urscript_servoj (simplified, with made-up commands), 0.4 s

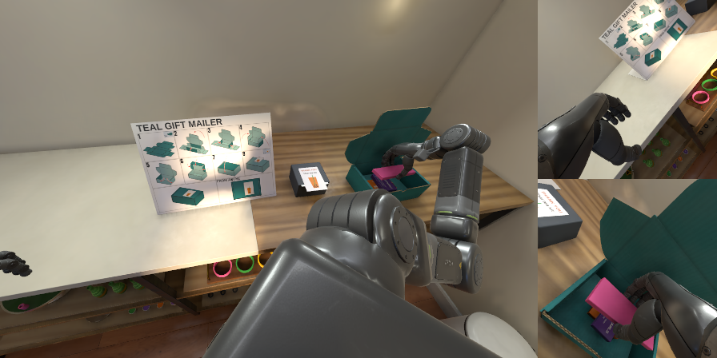R joints -45 30 102 88 69 -87 -40, -50 -733 912, -5 -6 -100, 83 -56 0, 45, tips 15 13 124, 21 73 126, 4 73 126, -13 71 121, -28 90 109. L joints 89 52 -89 100 103 -45 -24, 502 133 954, 7 -12 -99, -43 89 -14, 52, tips 15 -13 124, 21 -80 126, 4 -80 125, -12 -80 122, -27 -83 109. Torso joints 282. Base. Head -56 46. Camera 58 -69 1371, 36 -58 -73, -82 -56 4
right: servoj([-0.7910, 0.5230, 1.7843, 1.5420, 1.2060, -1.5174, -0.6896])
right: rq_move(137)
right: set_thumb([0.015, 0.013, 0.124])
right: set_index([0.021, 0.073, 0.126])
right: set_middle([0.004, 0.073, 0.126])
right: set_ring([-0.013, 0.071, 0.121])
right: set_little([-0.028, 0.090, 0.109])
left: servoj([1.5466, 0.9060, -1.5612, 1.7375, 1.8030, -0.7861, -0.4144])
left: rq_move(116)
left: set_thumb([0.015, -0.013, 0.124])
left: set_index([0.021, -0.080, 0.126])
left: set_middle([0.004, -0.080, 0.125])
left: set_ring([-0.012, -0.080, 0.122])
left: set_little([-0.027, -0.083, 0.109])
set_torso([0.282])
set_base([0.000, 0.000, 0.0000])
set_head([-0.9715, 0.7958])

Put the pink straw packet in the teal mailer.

right: servoj([-0.7056, 0.4753, 1.7053, 1.4854, 1.1458, -1.4220, -0.7739])
right: rq_move(176)
right: set_thumb([0.016, 0.027, 0.122])
right: set_index([0.021, 0.065, 0.124])
right: set_middle([0.004, 0.068, 0.124])
right: set_little([-0.027, 0.090, 0.109])
left: rq_move(115)
left: set_middle([0.004, -0.081, 0.126])
left: set_ring([-0.012, -0.081, 0.122])
left: set_little([-0.027, -0.083, 0.110])
set_head([-0.9704, 0.7958])
